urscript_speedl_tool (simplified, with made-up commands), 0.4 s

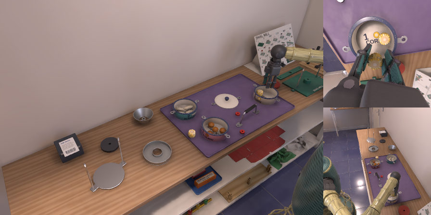R 676 975 1375, 0 100 1, -8 -1 100, 39. Base. Camera 1087, -2 65 76, 100 3 0

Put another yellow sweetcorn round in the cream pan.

speedl(in_tool([-0.031, -0.037, 0.030, 0.00, 0.00, 0.03]), a=5)
rq_move(170)
set_base([0.000, 0.000, 0.000])
